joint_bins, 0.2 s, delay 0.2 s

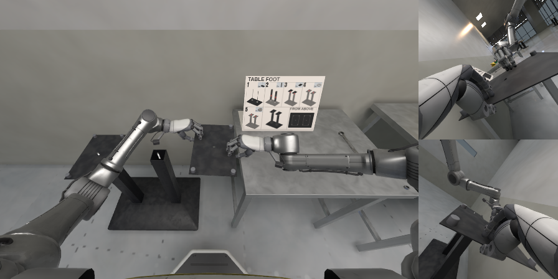R joints 51 62 -90 104 16 22 41, 551 -99 840, 11 57 -81, 16 80 58, 17, tips 14 25 134, 25 57 134, 6 60 134, -11 55 130. L joints 33 28 -22 88 98 -63 -60, 648 56 840, 7 -57 -82, -10 81 -58, 17, tips 15 -27 134, 24 -59 134, 7 -62 133, -11 -60 131. Torso joints 706. Base. Head 0 48. Camera 137 0 1402, 67 0 -75, 0 -100 0

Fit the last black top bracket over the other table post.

128 128 128 128 128 128 128 6 128 128 128 128 128 128 128 128 128 128 128 128 128 128 128 128 128 128 128 6 128 128 128 128 128 128 128 128 128 128 128 128 128 129 172 128 128 128
